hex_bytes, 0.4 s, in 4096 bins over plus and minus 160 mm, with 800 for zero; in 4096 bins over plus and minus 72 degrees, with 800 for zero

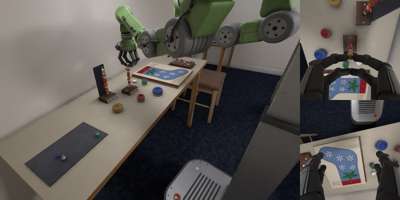R 167 289 948, 0 100 0, -67 0 -74, 126, tips 18 -74 147, 18 74 147, -18 74 147, -18 -74 147. L -124 331 857, 0 100 0, -84 0 55, 7, tips 18 12 130, 18 -11 131, -18 -5 130, -18 7 129. Base. Camera 495, -1 55 83, 100 2 0

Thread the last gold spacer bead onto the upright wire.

800800800800800800000800800800800800800800800800800800800800800800800800800DF280084E8088007A880D8007A381480085D814800800800
